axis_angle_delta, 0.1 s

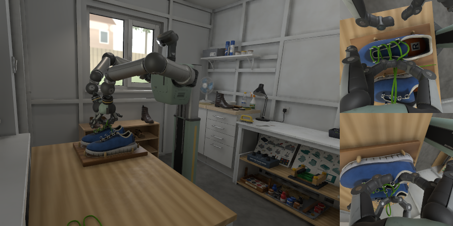R 484 -47 917, -32 28 -91, -95 -10 30, 15, tips 0 -17 129, 23 103 129, 0 16 131, -23 95 135. L 505 41 928, -8 -35 -93, -97 24 -1, 0, tips 0 8 130, 23 -89 140, 0 -4 132, -23 -80 145. Base. Camera 821 1224 1216, -53 -83 -17, -85 53 5

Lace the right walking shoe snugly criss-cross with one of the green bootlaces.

right position: 0.0 0.0 0.0; gripper: 1.5; thumb: 0.0 0.0 0.0; index: 0.0 0.0 0.0; middle: 0.0 0.0 0.0; ring: 0.0 0.4 -0.4
left position: 0.0 0.2 0.2; rotation: 0.89 -0.35 0.31 1.6; thumb: 0.0 -1.0 -0.7; index: 0.0 0.0 0.0; middle: 0.0 1.7 -1.2; ring: 0.0 0.0 0.0
base: 0.0 0.0 0.0
